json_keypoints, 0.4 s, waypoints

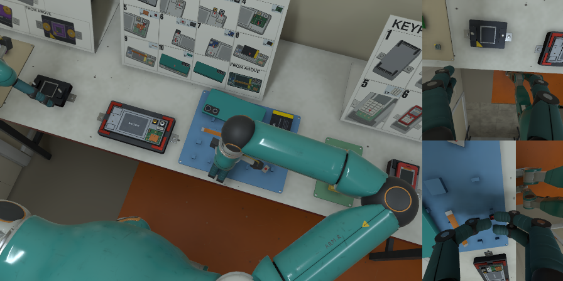R 385 -119 879, -2 13 -99, -99 12 3, 2, tips 0 -10 130, 12 10 131, -12 7 130. L 380 393 990, 1 -1 -100, 0 -100 1, 126, tips 0 75 145, 12 -74 147, -12 -74 147. Base. Camera 134 -175 1794, 31 10 -94, 29 -96 -1
{"right": {"points": [386.9, -133.8, 998.0, 395.3, -119.8, 878.7, 374.0, -117.2, 879.4], "thumb": [0.0, -10.2, 129.8], "index": [11.5, 9.8, 131.4], "middle": [-11.5, 7.1, 129.7]}, "left": {"points": [379.0, 393.6, 1110.2, 380.0, 319.5, 990.9, 379.9, 465.6, 989.6], "thumb": [0.0, 75.1, 145.4], "index": [11.5, -74.0, 146.6], "middle": [-11.5, -74.0, 146.5]}, "base": [0.0, 0.0, 0.000]}

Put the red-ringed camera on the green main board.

{"right": {"points": [400.3, -70.7, 1011.4, 403.2, -57.2, 891.7, 384.0, -62.7, 892.3], "thumb": [0.0, -8.4, 128.4], "index": [11.5, 6.6, 129.9], "middle": [-11.5, 7.8, 129.6]}, "left": {"points": [378.9, 393.5, 1110.5, 379.9, 319.4, 991.1, 379.7, 465.5, 989.8]}, "base": [0.0, -0.1, 0.000]}
